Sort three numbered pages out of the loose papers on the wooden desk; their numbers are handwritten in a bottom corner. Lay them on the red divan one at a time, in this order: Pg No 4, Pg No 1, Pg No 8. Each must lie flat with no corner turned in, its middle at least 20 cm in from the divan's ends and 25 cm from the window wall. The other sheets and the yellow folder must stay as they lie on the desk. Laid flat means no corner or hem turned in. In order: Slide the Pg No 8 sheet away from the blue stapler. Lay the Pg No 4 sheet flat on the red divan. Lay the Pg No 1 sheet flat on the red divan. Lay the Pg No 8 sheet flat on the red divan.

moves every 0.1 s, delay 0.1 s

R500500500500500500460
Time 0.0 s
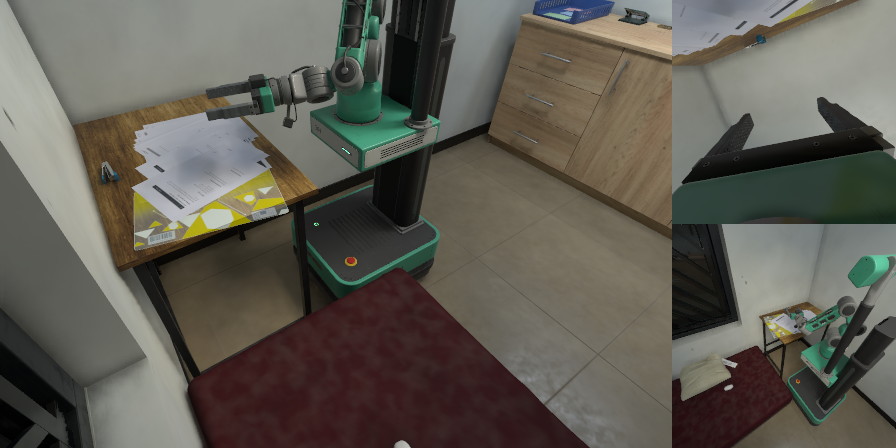C543 R423599465403507476524500403110e518536532

R497501497496499497460
R492502493489499493460
R487503490483499490500
R484505488479499487460
R482506486476498484460
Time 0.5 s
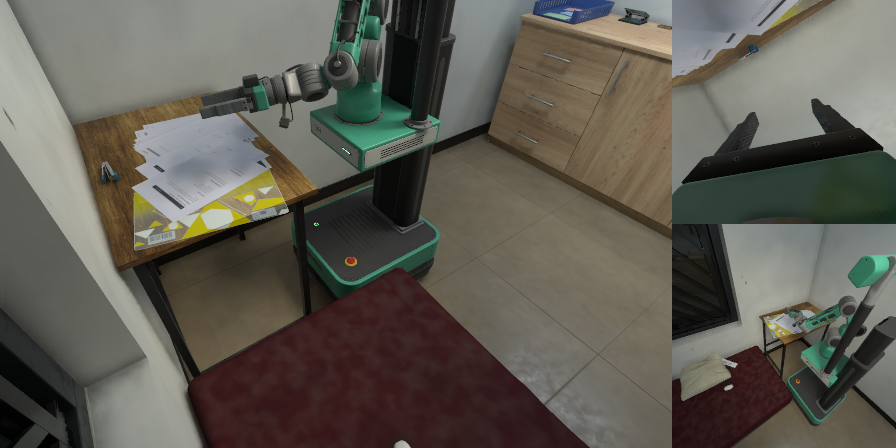C543 R418601462405514473524477406082e518535533

R480507484474499482460
R479507483473500479465
R479508482472501478500
R479507483470503477500
R478508482469505475500
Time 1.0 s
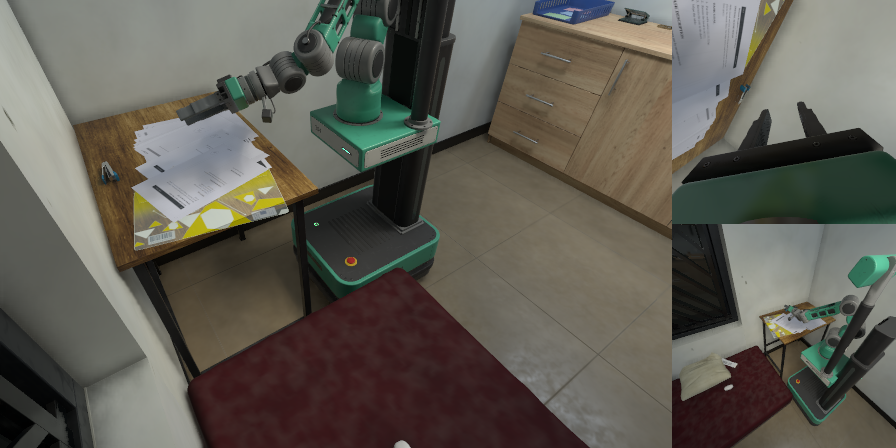C543 R408605453412529464506430429038e517534534

R479508483470506474500
R480509483469507474500
R482512484469508474500
R483514485470509473500
R484515486471510472500
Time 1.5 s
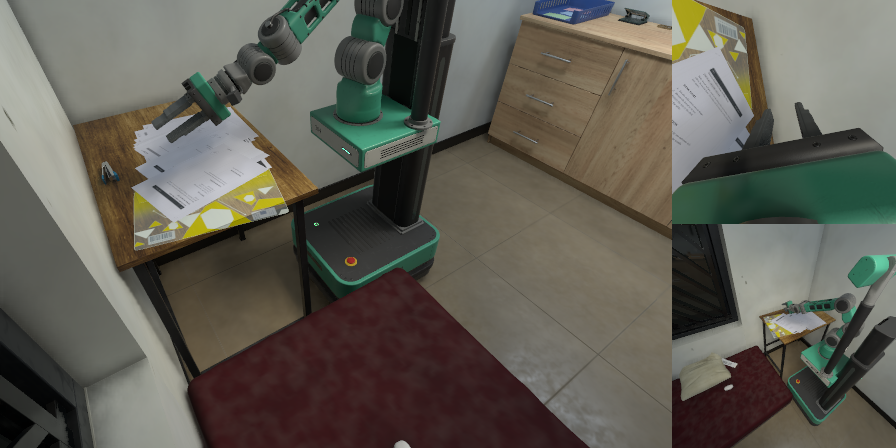C543 R398610445423544455463410475038e511534529

R484516486472510472500
R486518488473510473500
R488520489474510473500
R491522491476510474500
R492523491478510475500
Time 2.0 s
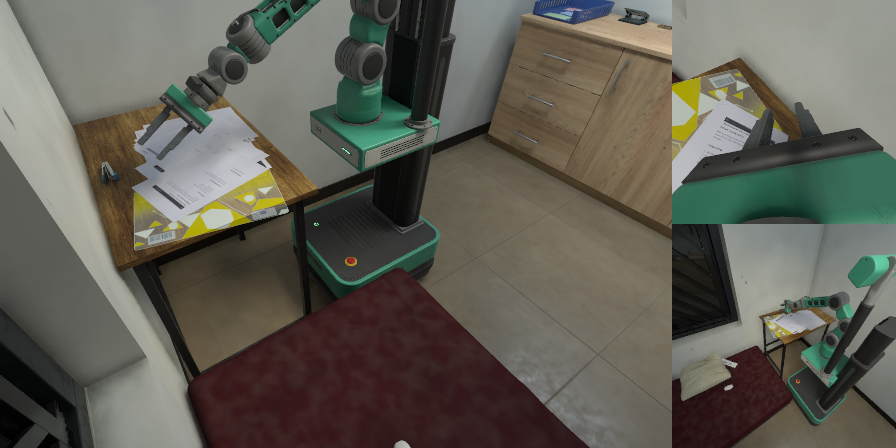C543 R391618439435554446428433519038e502535525

R494524493480509476500
R496525494481507477500
R497524496483507478500
R498522497485507480500
R499518497487507482500
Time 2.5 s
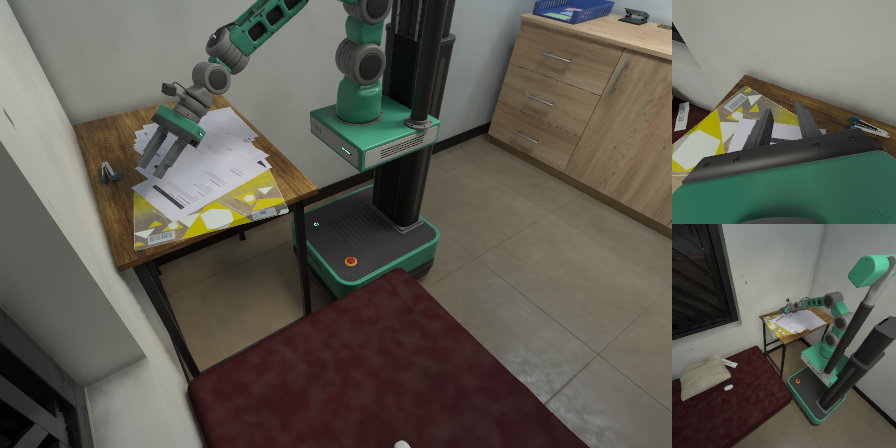C543 R389630436450558435415480548038e489541521

R500516499489506485500
R500510499492504489500
hold
R500501500
hold
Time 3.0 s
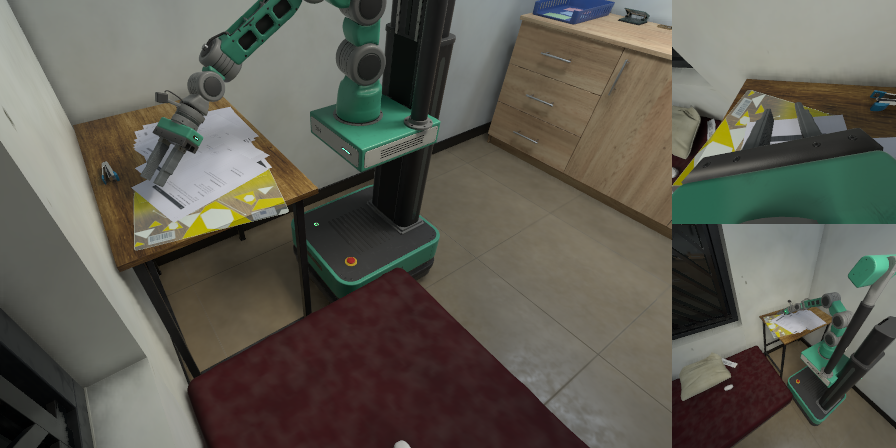C543 R389635436455558432416500555038e484544521

R500500500500500500500
R499502499
R497511498
R495521497501500499500
R495524497
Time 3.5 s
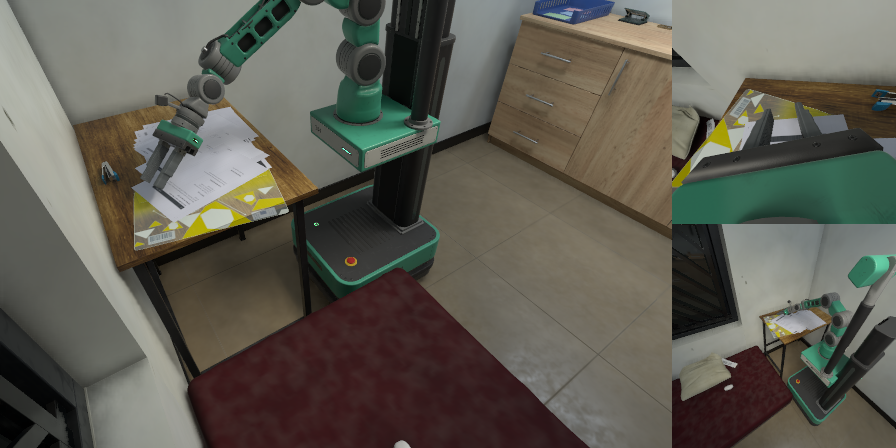C543 R388638435455558432416500555038e483545520

R496521497
R497518498
R498516499
R499514499
R499513499
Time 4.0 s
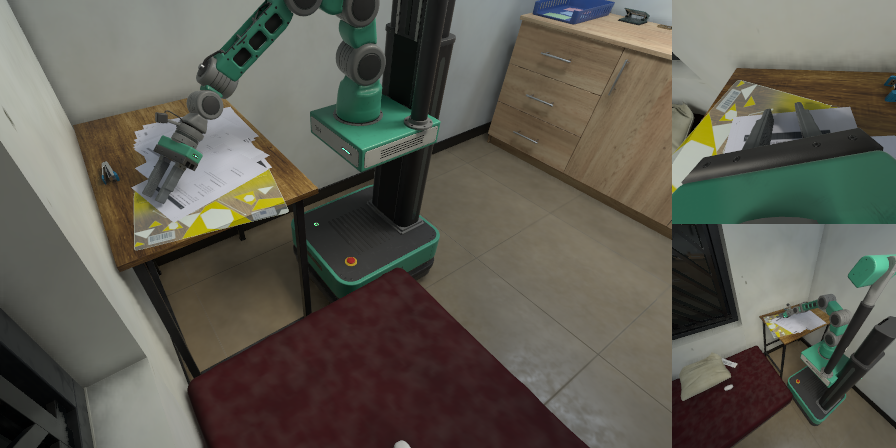C543 R386648434455558432416500555038e477550517

hold
R501510500
hold
hold
R501510501502500498490
R501510501502500498490
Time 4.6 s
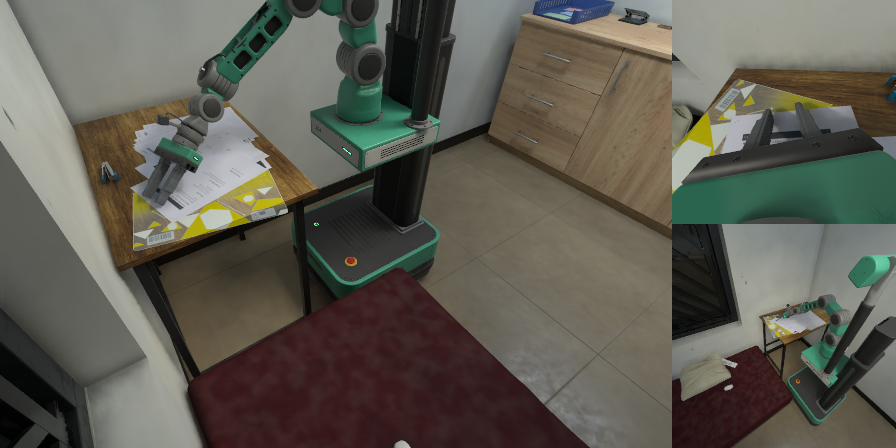C543 R386648434455557431416500555038e477551517

R501510500502500498490
hold
hold
R502510501501500499490
R502510501501500499490
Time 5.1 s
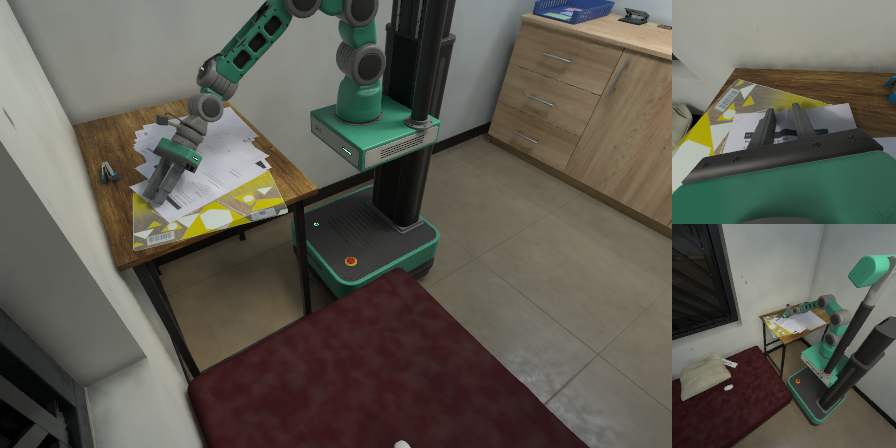C543 R386648434455557432416499555030e477551517

R502510501501500498490
R502510501502500498490
R502510501502500498490
R502510501502500498490
R502510501501500498493
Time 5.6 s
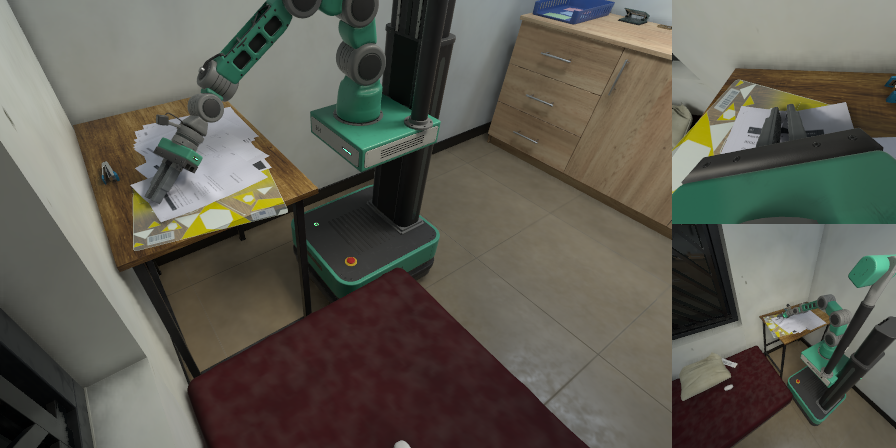C543 R386648434455557432416499555012e477551517

R502510501501500498494
hold
R502510501502500498500
hold
hold
hold
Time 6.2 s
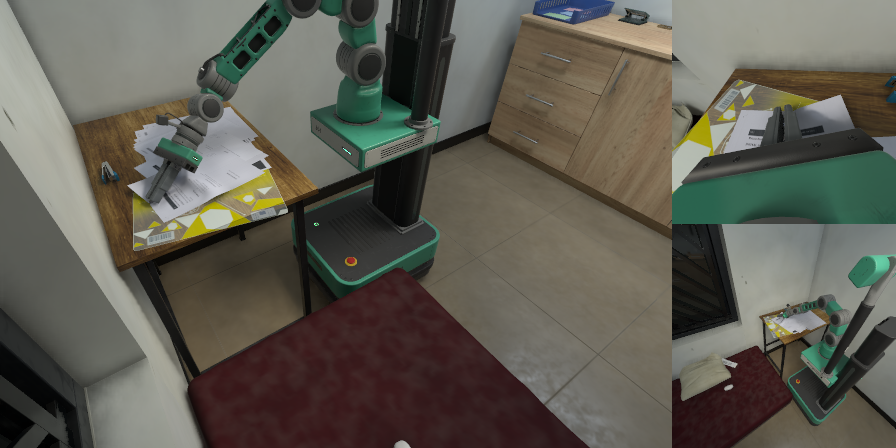C543 R386648434455557431416500555005e477551517

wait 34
R502500501
R502489501
R501478500
R500469500501500500495
R500463500
R500453500500500500500
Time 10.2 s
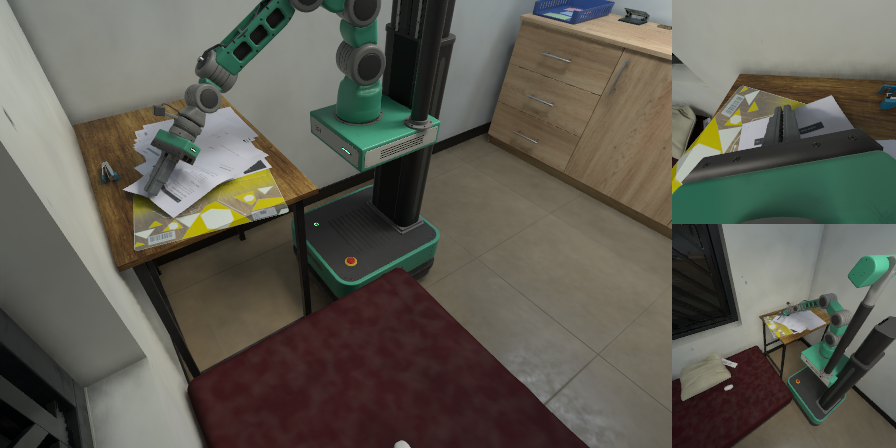C543 R386639434456559432416500555003e481545519

R500447500
R500443500
R500443500
R500442500
R499442500
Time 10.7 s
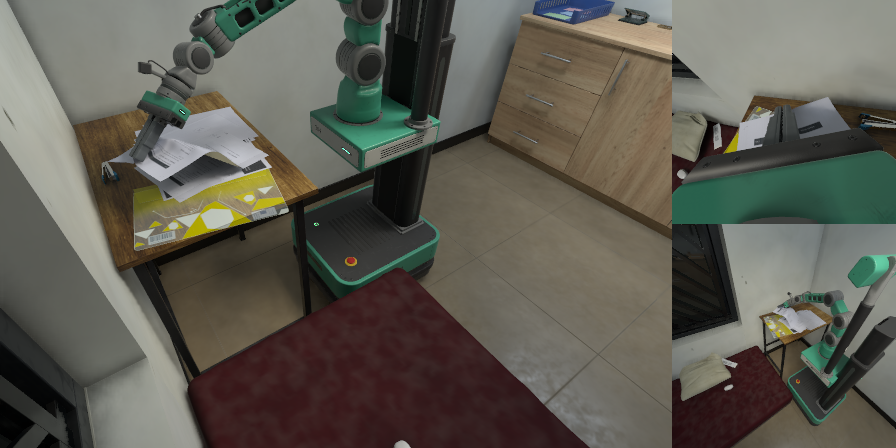C543 R386612434455559432416500555002e490536523

R499444499
R500454500
R500466500
R500482500
hold
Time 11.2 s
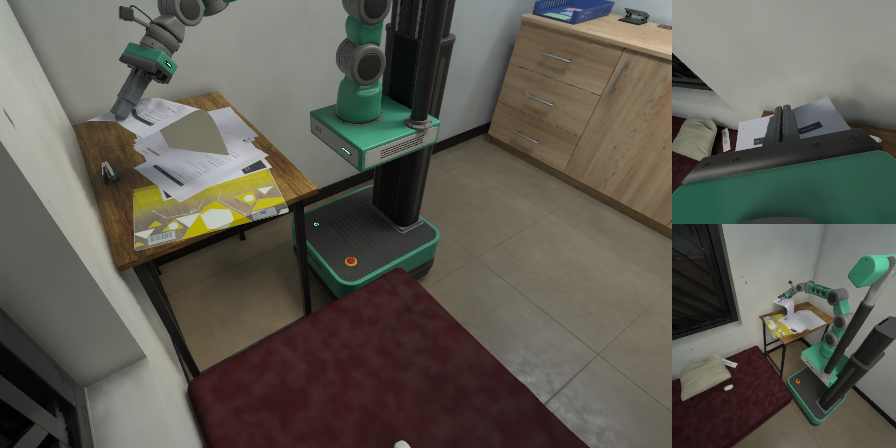C543 R386589434456559432416500555002e494532525

hold
R500500500
hold
hold
hold
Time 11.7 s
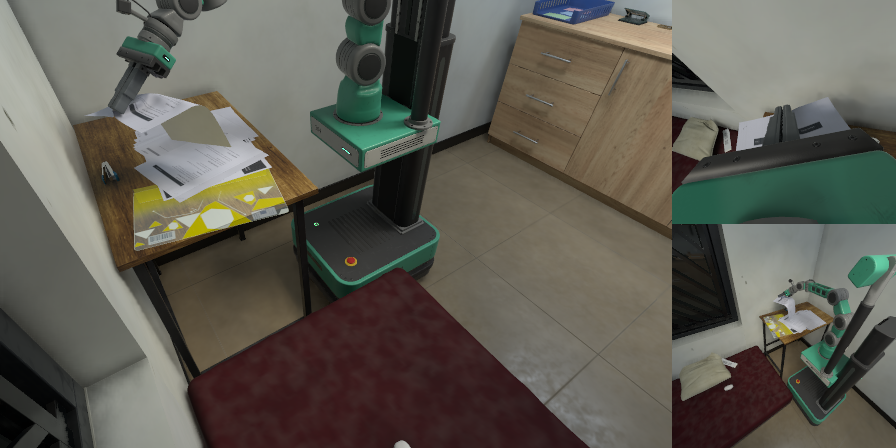C543 R386588434456559432416500555002e494532525

hold
R497500513500502499500
R493500528501504499500
R489500544501506499500
R487501552502507498500
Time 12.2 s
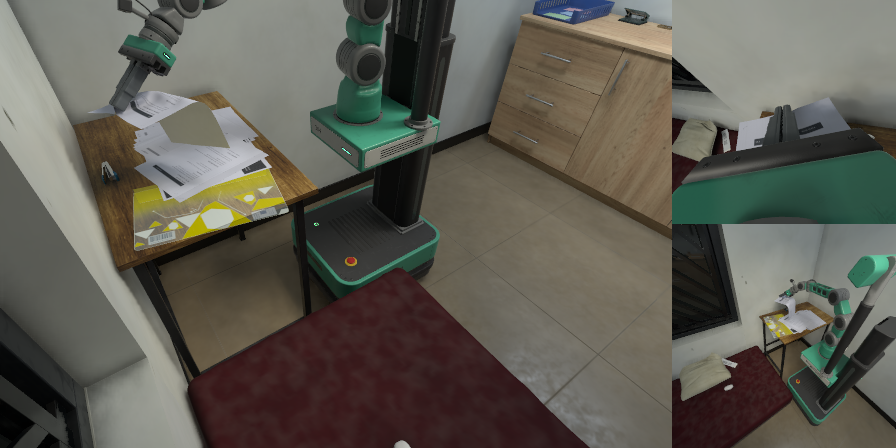C543 R385588439454559434418500557002e495532527

R485501558502508498500
R485500559503508498500
R486501558503509497500
R486500557502509497500
R486500557502508498500
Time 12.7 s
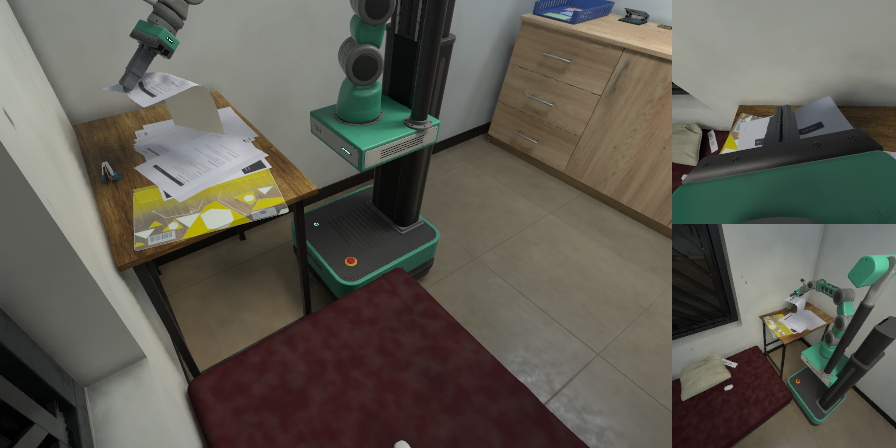C543 R378588470447563443427501568002e499530534

R485501558502508498500
R485500558502508498500
R485500558503509498500
R486501557503509498500
R486501558502508498500
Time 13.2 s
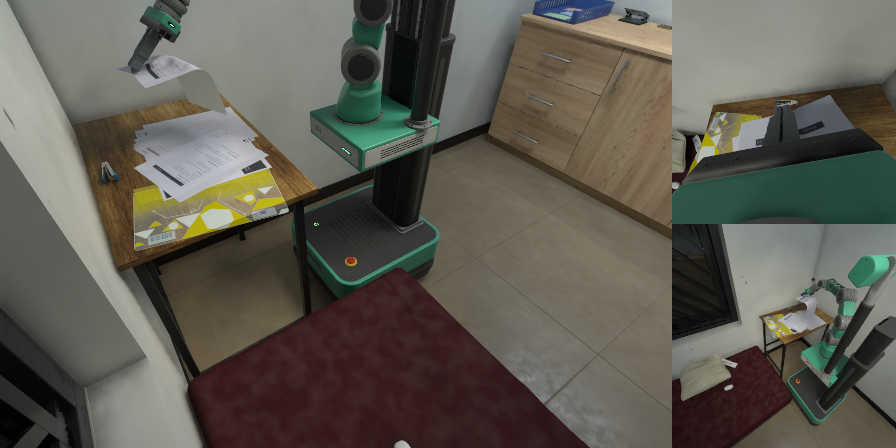C543 R371588499442567453437501578002e499529538

R485501558502508498500
R483502557502508498500
R477510548501508500500
R470521536500507501500
R464531514499505503500
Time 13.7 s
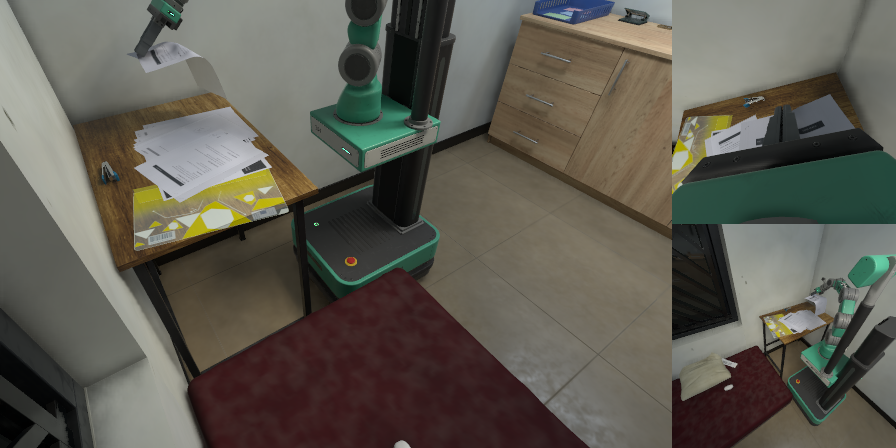C543 R363590524439569461447501585002e493531542

R462536494498503505500
R462539481497501506500
R463539479497501506500
R465537479498501506500
R467537479498500505500
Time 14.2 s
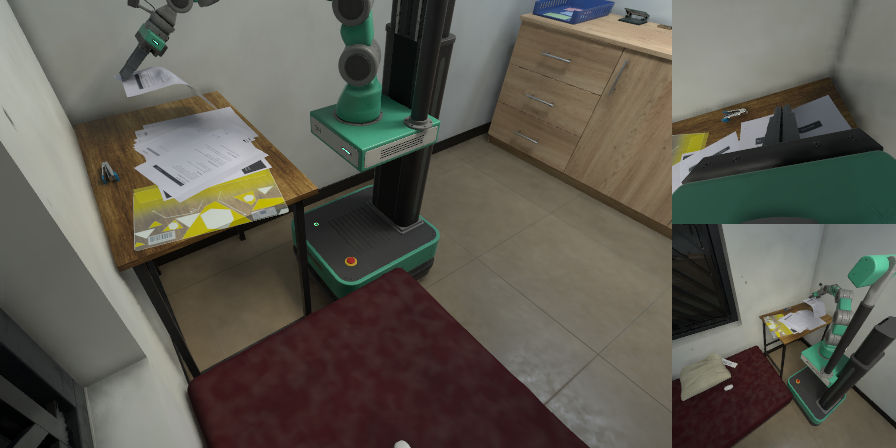C543 R343609522433563462451501587002e474542543

R468536480498500504500
R469537481498500503500
R475535484
R482533487499500502500
R489530492
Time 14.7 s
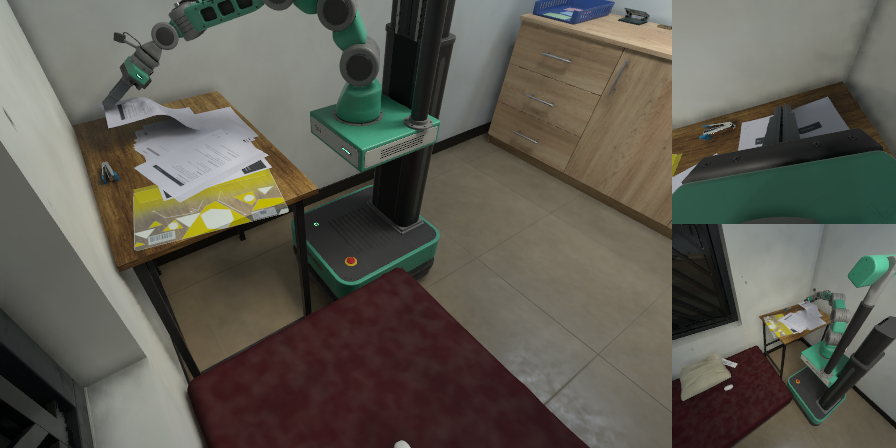C543 R328627514430560460450500587002e461556542

R493530494
R495530496
R497530497
R498529498
R498525498
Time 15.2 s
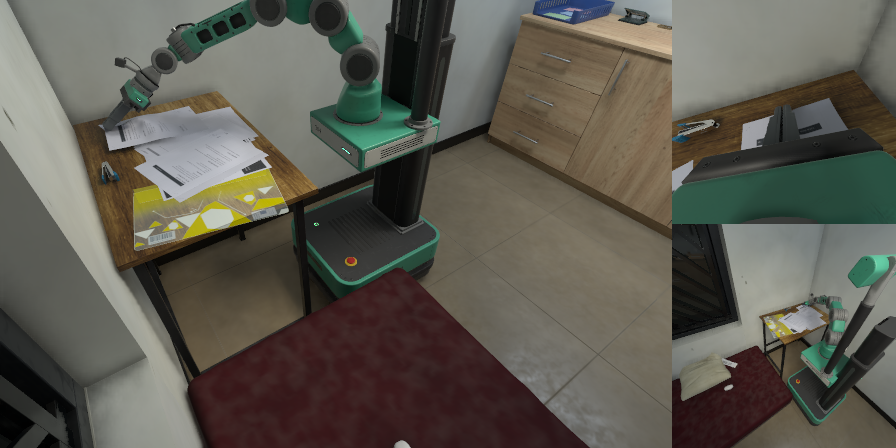C543 R325643512430559460450500587002e455564541

R498516498
hold
R500501500
hold
Re504505499
hold
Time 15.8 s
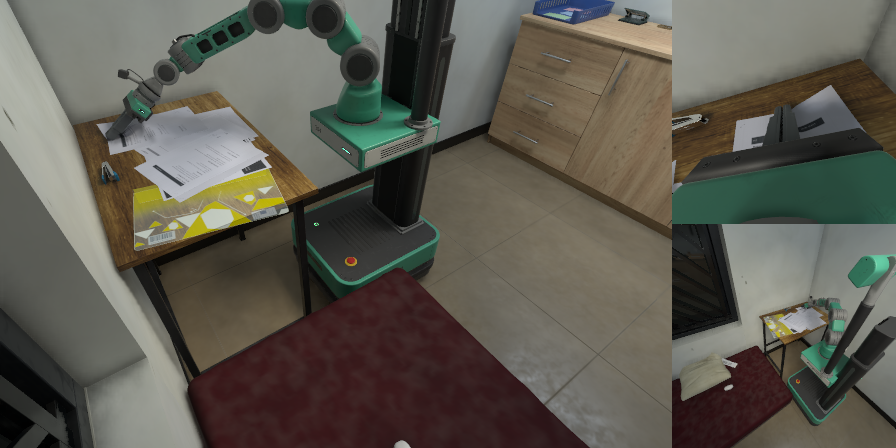C543 R325648511430558460451500587002e454567541

hold
hold
R500501500500500500536
hold
hold
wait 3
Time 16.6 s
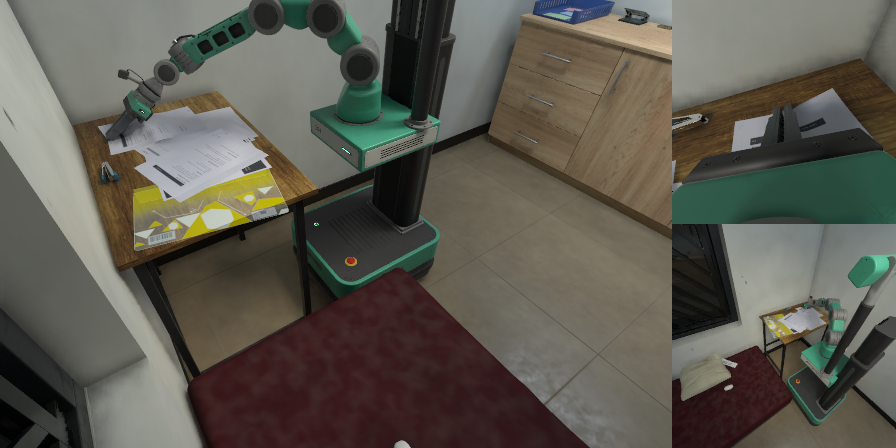C543 R325648511430559460450500587013e455567541

hold
hold
R500499500
R501488501
R503474501
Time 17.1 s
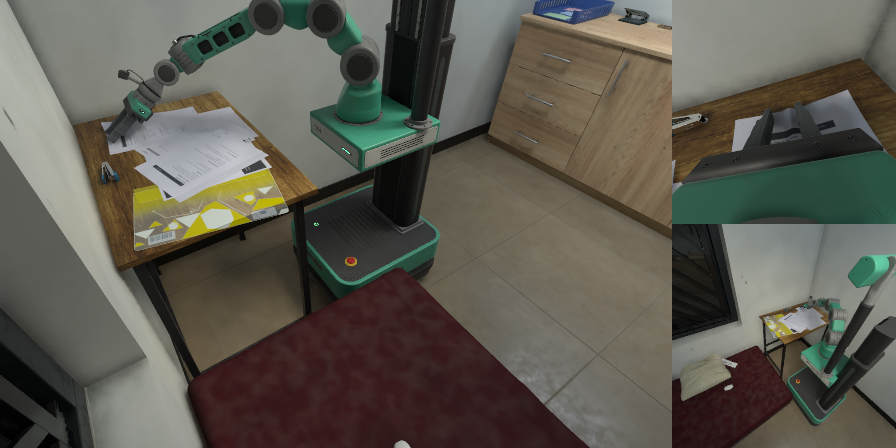C543 R325648511430558460451500587038e455567541

R511460496500499501500
R521458488499496501500
R531468476499493501500
R539485465500490500500
R544500457500488499500
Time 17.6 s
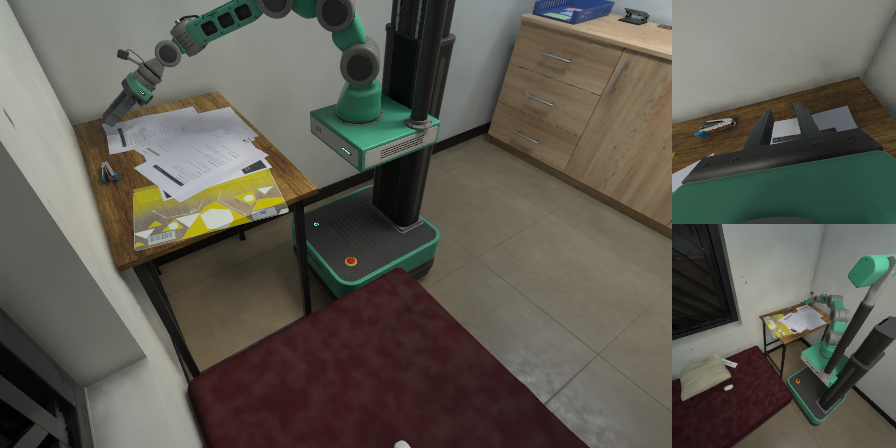C543 R334631506431557455446500584038e465553540

R544505455500488499500
R544507455500488499500
R544507455500488500500
R545506456500488500500
R546507456500487500500
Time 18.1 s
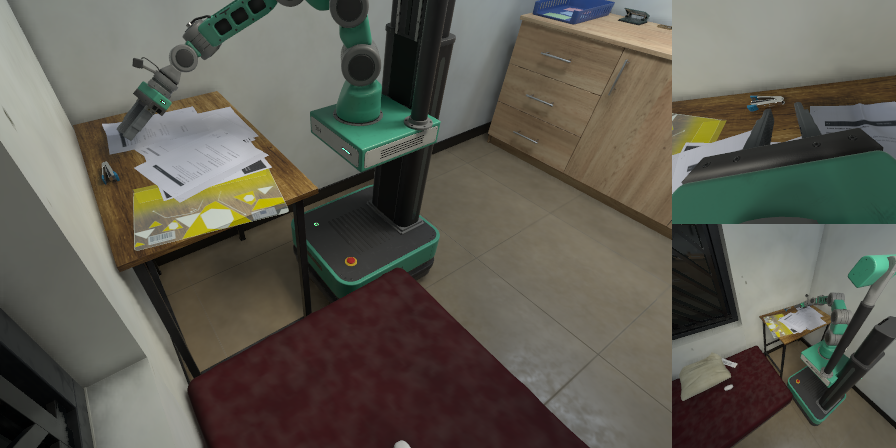C543 R356633483441557443430500572038e473547535

R545507456500487499500
R543507458500488499500
R537505463500490499500
R530504472500492500500
R518503483
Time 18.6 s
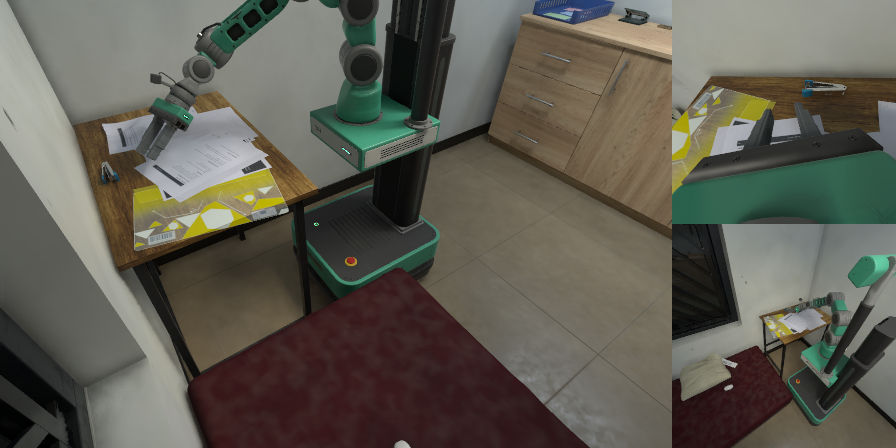C543 R375636464452558434419500558038e478545531

R507500493499498500500
R501500499
hold
hold
R499509498501500499500
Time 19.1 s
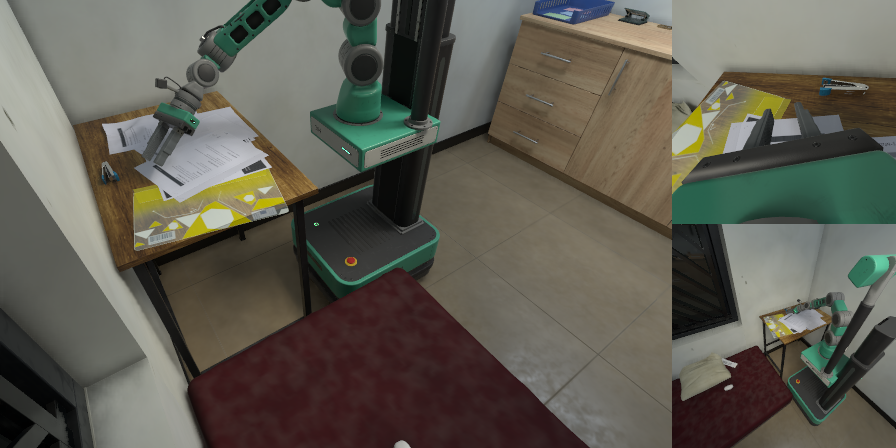C543 R380637460455557431416500555038e479545530

R499518495
R499522494
R499518496501500500500
R499515498
R499514498
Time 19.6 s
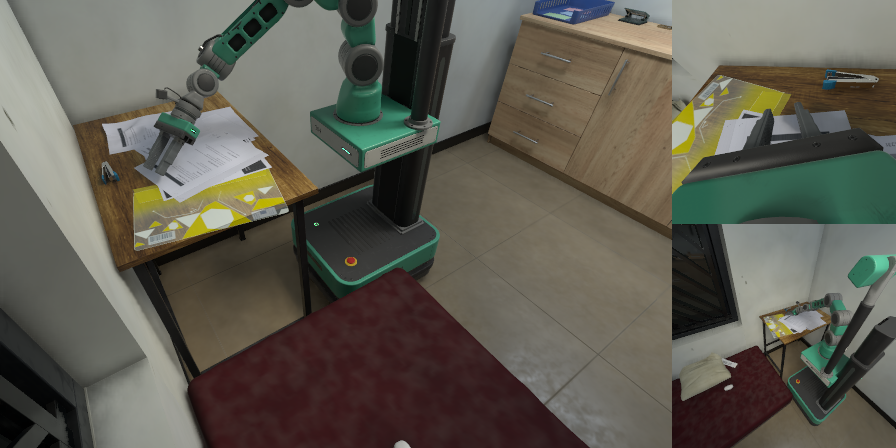C543 R379644458456559432416500554038e475548528

R499513499
R499512499
R500509499
hold
Re502509501
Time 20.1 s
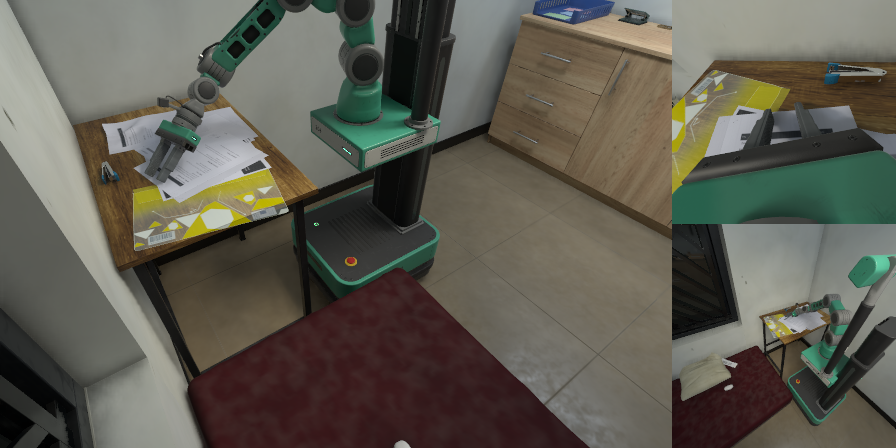C543 R379648457455558432416500554038e473550528

hold
hold
hold
R501509500501500499490
R501509500501500499490
R501509500502500499490
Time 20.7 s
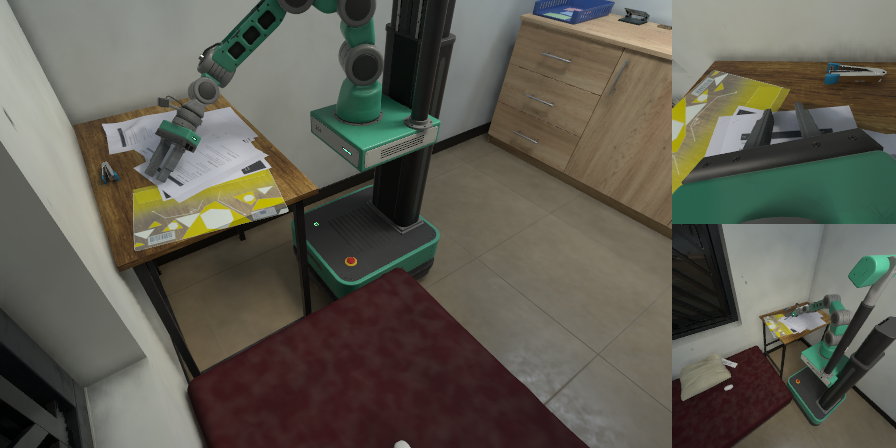C543 R379648457455557431416500554038e474551528

hold
R500509501502500499490
R500509501501501499490
R500509501501501499490
R501509501502501499490
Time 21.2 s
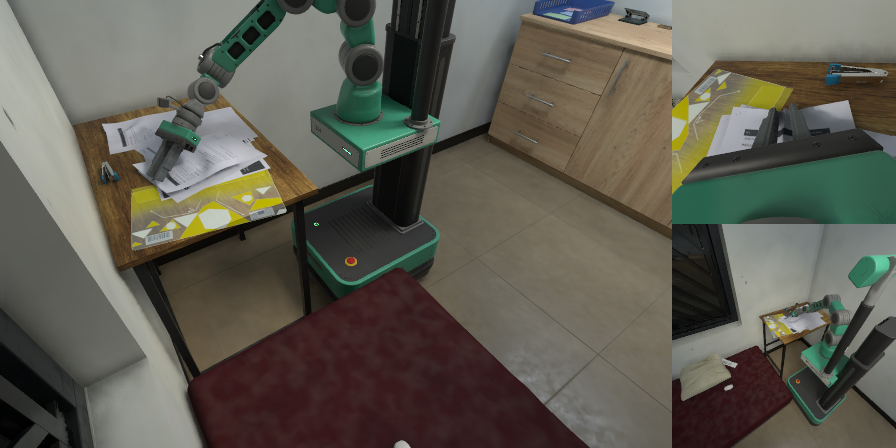C543 R379648457456557431416500554021e473551528

R501509501502500498492
R501509501502500498494
hold
hold
hold
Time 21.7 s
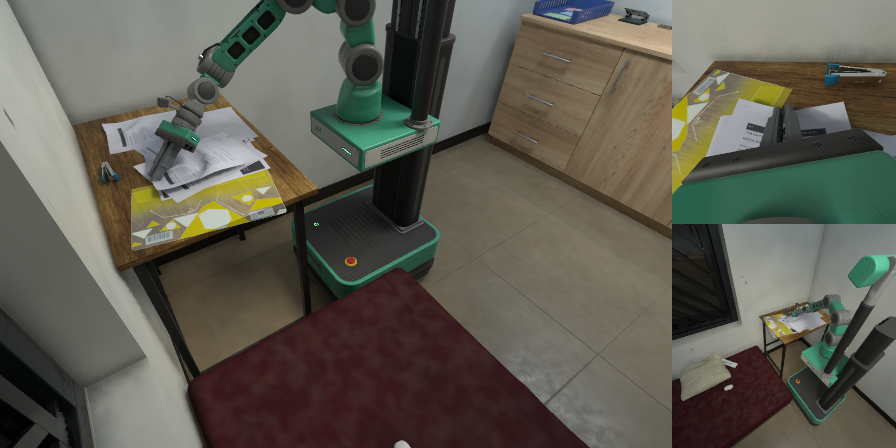C543 R378648457455557431416500554006e474551528

hold
hold
R502509501501500499490
hold
hold
hold
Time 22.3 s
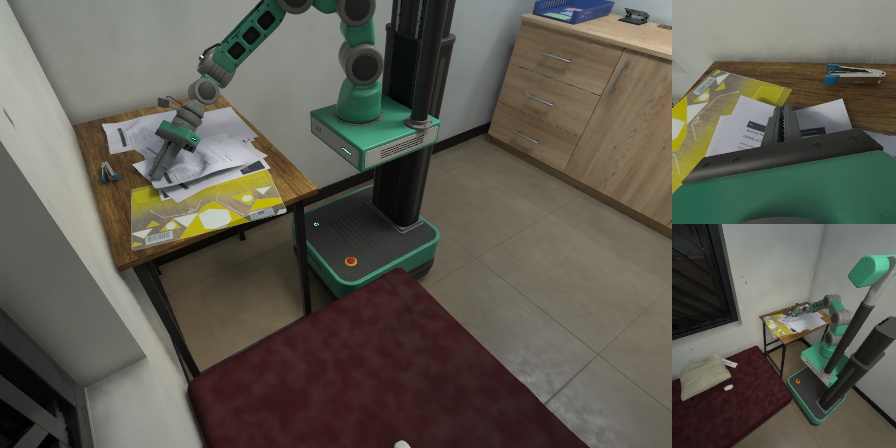C543 R378648457455557431416499554004e474551528

hold
hold
hold
hold
R503499500
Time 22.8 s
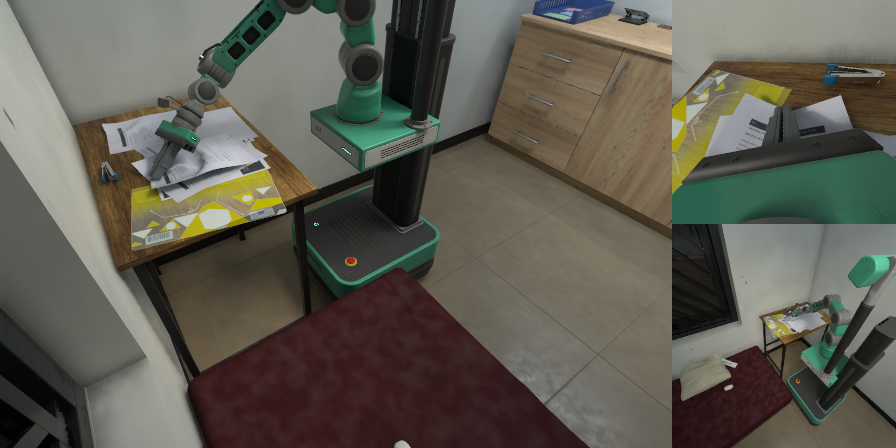C543 R378648458455557431416499554003e474551528

R503489500
R501477500
R499469500
R499461500
R500454500
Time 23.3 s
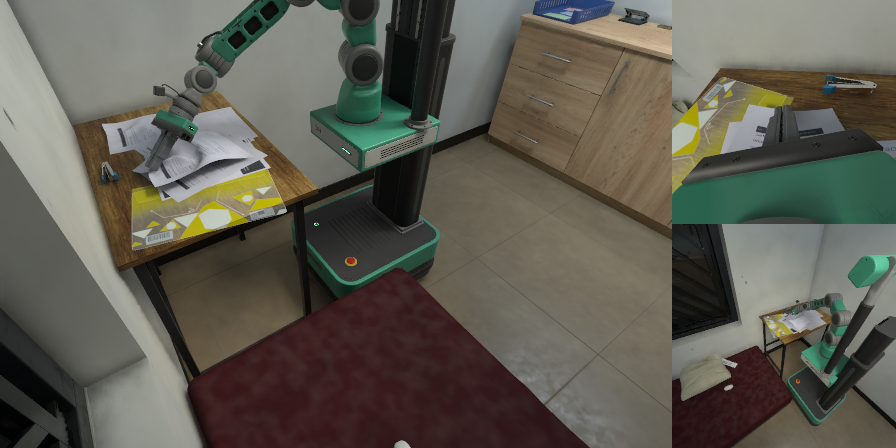C543 R379637457456558432416500554002e479546529

R500446500
R500445500
R500443500
R500442500
R500443500
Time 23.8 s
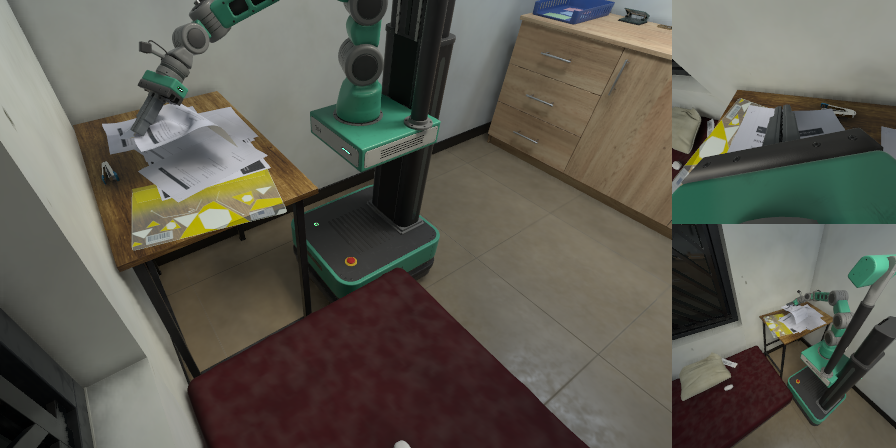C543 R379612458456558432416500555002e487538530

R500446500
R500454500
R500467499
R499483499
R499493500
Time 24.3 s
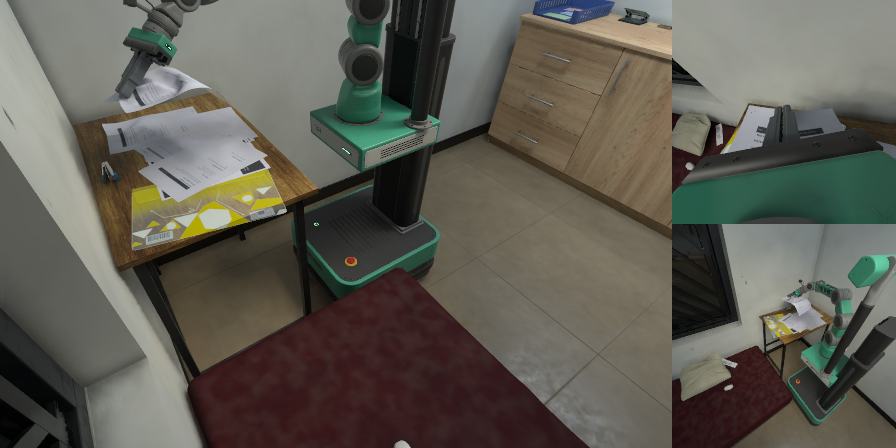C543 R379588457456559432416500554002e492532532

hold
R500500500
hold
hold
hold
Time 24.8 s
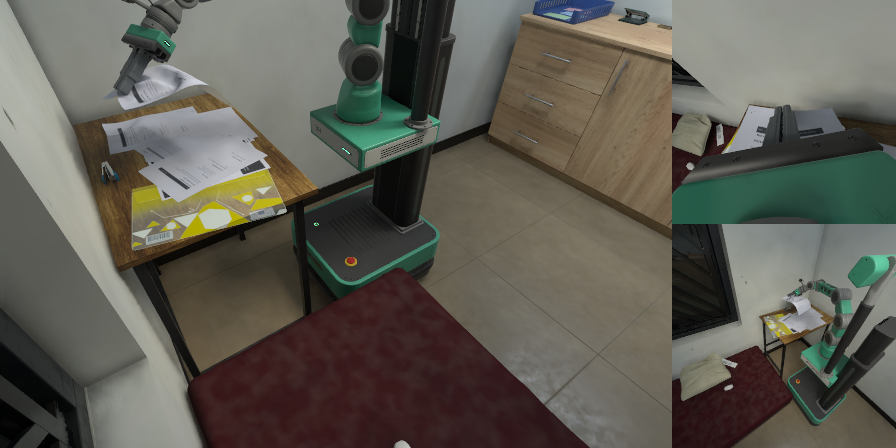C543 R379588458456558432416500554002e492532532

hold
hold
hold
hold
R510500490
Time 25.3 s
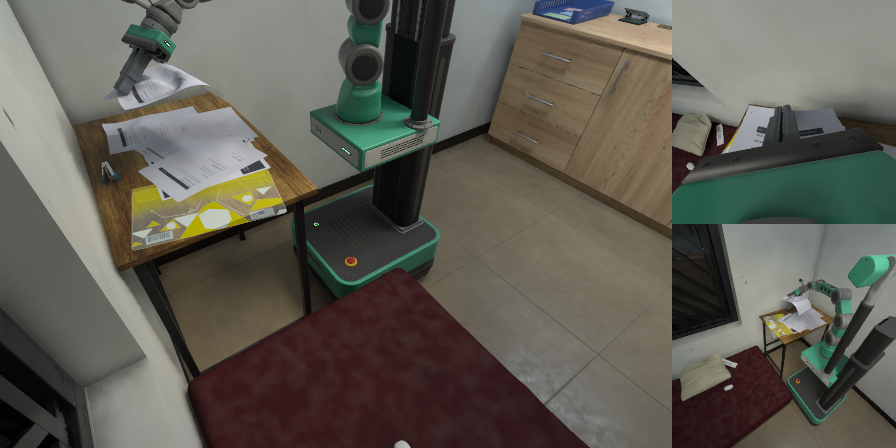C543 R379588458456558432416500554002e492532532

R521500479500499500500
R533500467500497500500
R538499461500496500500
R541500458500496500500
R542500457500497500500
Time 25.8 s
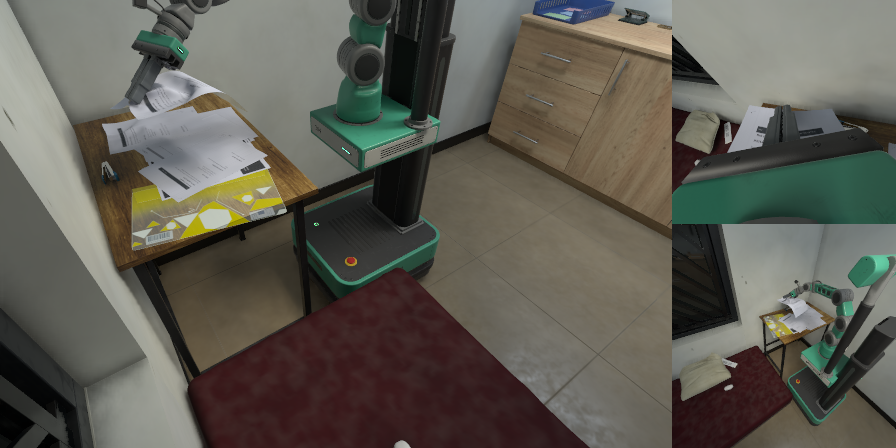C543 R394588442459558430414500551002e501530530

R543501459499496500500
R545502459499496500500
R546504462500496500500
R547506463500496500500
R547508465500496500500
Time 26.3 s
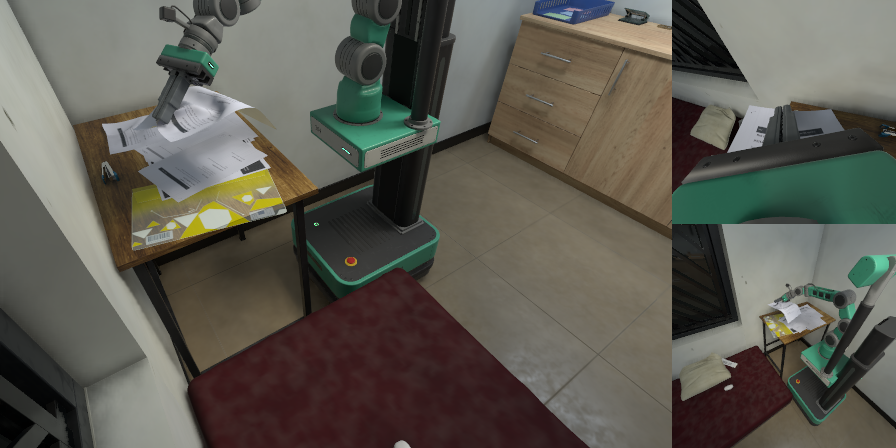C543 R414590423462558428411500546002e508529529

R548510467500496500500
R550512470500496500500
R551513472500496499500
R551516474500496499500
R551518475500496500500
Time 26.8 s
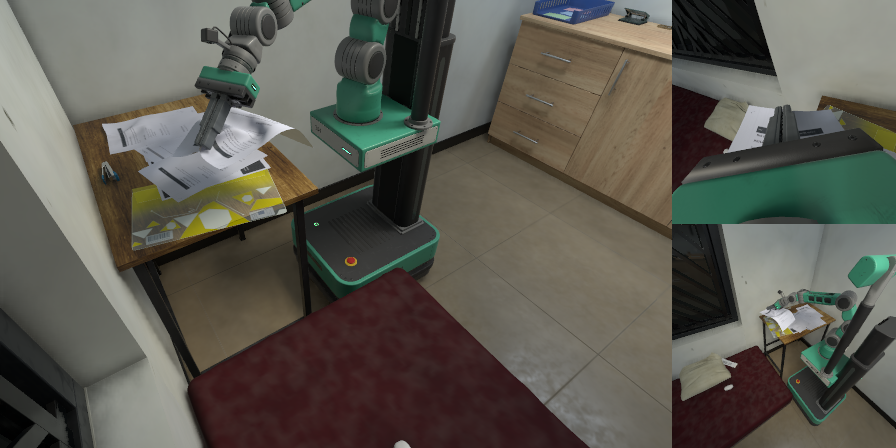C543 R441596406468558425408500539002e514529530

R552521477501496500500
R552524479502495499500
R550528481502495499500
R548531484502494499500
R548534486502494499500
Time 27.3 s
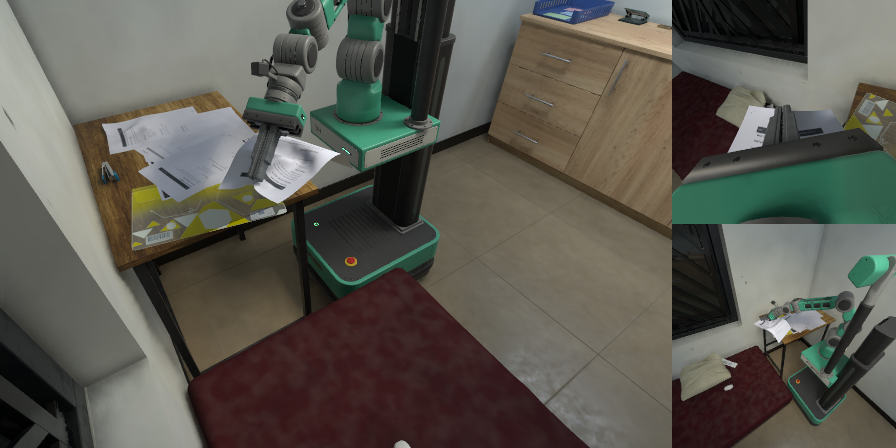C543 R466609396474561425405500532002e515530526

R547536488503493499500
R545540490504493499500
R542542492504492499500
R541544494504492499500
R540545495504492499500
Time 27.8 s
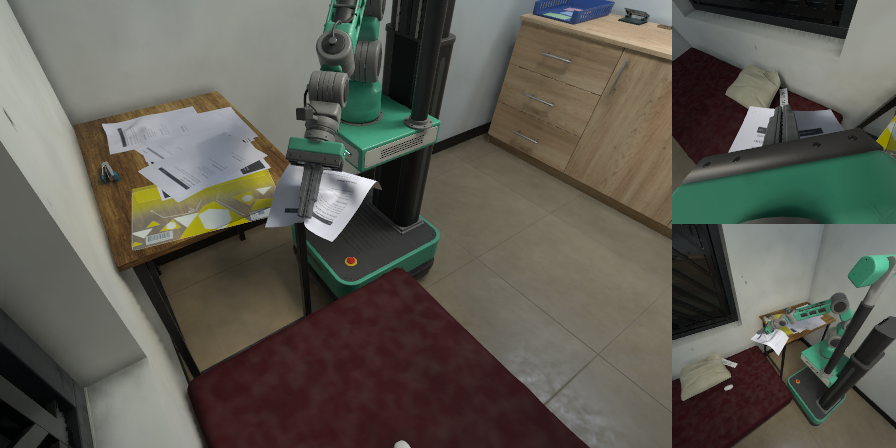C543 R488629391484566426402499521002e515534518

R541546495504492499500
R539544496504492499500
R532536496503493499500
R524527498502495499500
R513514499501497499500
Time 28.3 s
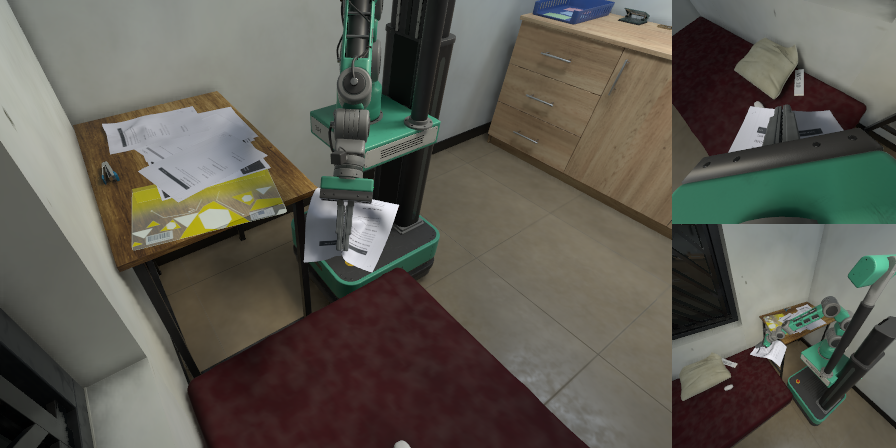C543 R506649388493570429400500509002e516539506

hold
hold
hold
hold
hold
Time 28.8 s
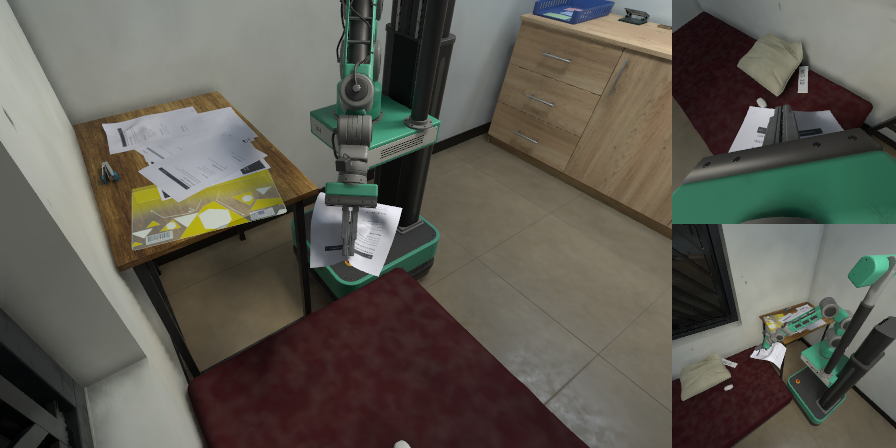C543 R507650389495571429400500508002e516540506

R500503500
R500508500e501515505
R500516500e501523506
R500522500e501528505
R500527499e500527500
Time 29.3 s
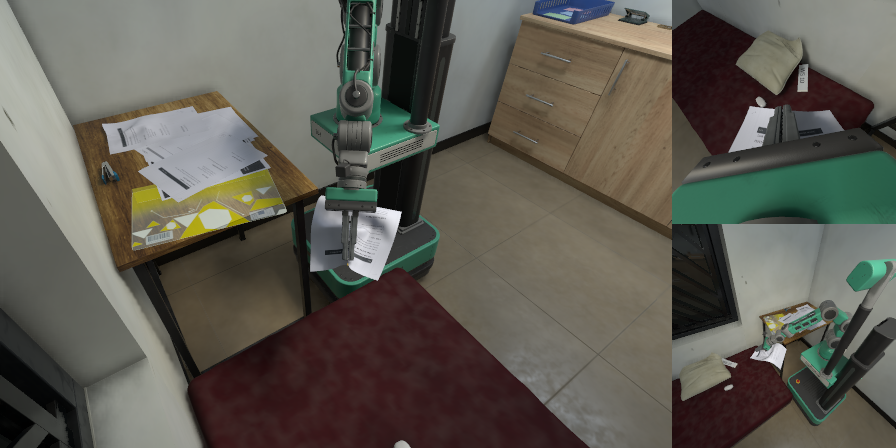C543 R507656388494571429400500508002e516547507

R500532500e500528497
R500528500e500526498
R500525500e500524499
R500522500e500523500
R500523500e500523500
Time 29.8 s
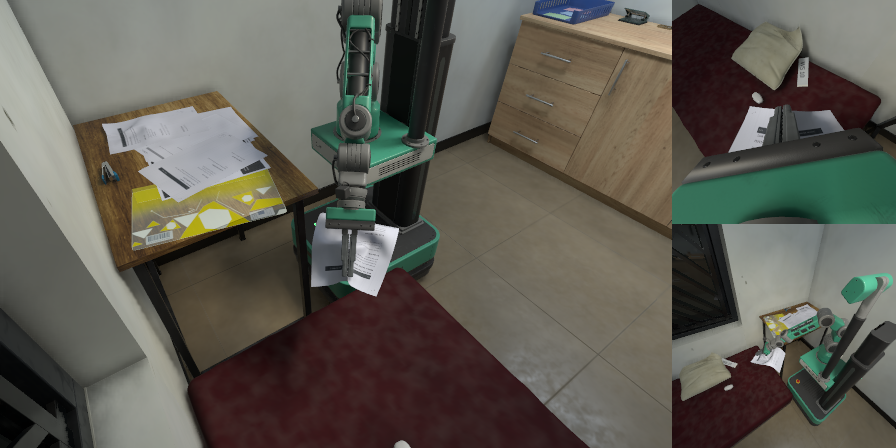C543 R507670388494571429400500508002e516560506

R500521500e500522501
R500522500e500522501
R500522500e500522501
R500522500e500522500
R500519500e500520502
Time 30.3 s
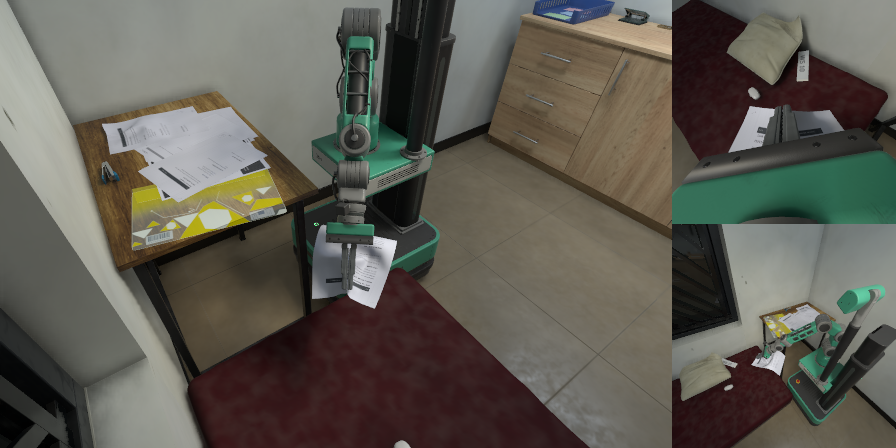C543 R507681388494571429400500508002e516572506

R500513500e500517503
R500506500e500510503
hold
hold
hold
